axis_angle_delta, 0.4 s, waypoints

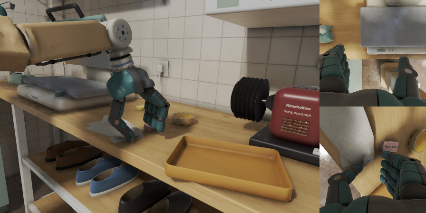R 511 -461 902, 31 -10 -95, 89 -32 32, 55, tips 0 -44 180, 43 37 184, 14 37 184, -14 37 184, -43 37 184. L 441 408 1134, 41 0 -91, 0 -100 0, 156, tips 0 97 180, 43 -93 183, 14 -93 183, -14 -93 183, -43 -93 183. Camera 68 -901 1115, 74 63 -24, 65 -76 3

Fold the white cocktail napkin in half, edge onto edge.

right position: 0.0 0.0 1.8; rotation: 0.06 -0.17 -0.98 4.4; gripper: 9.0; thumb: 0.0 -1.8 0.1; index: 0.0 2.0 0.0; middle: 0.0 2.0 0.0; ring: 0.0 2.0 0.0; little: 0.0 2.0 0.0
left position: 0.0 -0.2 0.0
